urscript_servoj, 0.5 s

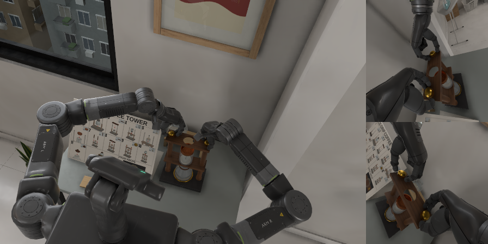R joints 74 52 -65 108 66 -71 28, 505 -188 1044, 0 0 -100, 90 44 -1, 32, tips 15 23 124, 24 71 126, 6 70 125, -10 40 66, -22 39 59. L joints 90 21 -86 85 88 -57 0, 513 -39 1044, 0 1 -100, -45 89 0, 32, tips 15 -23 124, 24 -70 125, 7 -71 125, -10 -40 66, -21 -39 60. Torso joints 344. Base. Camera -253 -151 2037, 64 6 -76, 20 -98 9
servoj([1.2884, 0.8989, -1.1392, 1.8797, 1.1586, -1.2424, 0.4892]) # right
rq_move(169) # right
set_thumb([0.015, 0.023, 0.124]) # right
set_index([0.024, 0.071, 0.126]) # right
set_middle([0.006, 0.070, 0.125]) # right
set_ring([-0.010, 0.040, 0.066]) # right
set_little([-0.022, 0.039, 0.059]) # right
servoj([1.5691, 0.3695, -1.5024, 1.4841, 1.5417, -0.9905, 0.0072]) # left
rq_move(169) # left
set_thumb([0.015, -0.023, 0.124]) # left
set_index([0.024, -0.070, 0.125]) # left
set_middle([0.007, -0.071, 0.125]) # left
set_ring([-0.010, -0.040, 0.066]) # left
set_little([-0.021, -0.039, 0.060]) # left
set_torso([0.344])
set_base([0.000, 0.000, 0.0000])

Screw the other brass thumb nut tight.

servoj([1.3259, 0.8003, -1.1961, 1.9539, 0.8727, -1.5493, 1.1345]) # right
set_index([0.023, 0.071, 0.125]) # right
set_middle([0.006, 0.071, 0.125]) # right
set_little([-0.021, 0.039, 0.059]) # right
servoj([1.5478, 0.3471, -1.4672, 1.3902, 1.7103, -1.0350, -0.3184]) # left
set_middle([0.007, -0.070, 0.125]) # left
set_ring([-0.010, -0.041, 0.066]) # left
set_little([-0.021, -0.039, 0.059]) # left
set_base([0.000, 0.000, 0.0001])
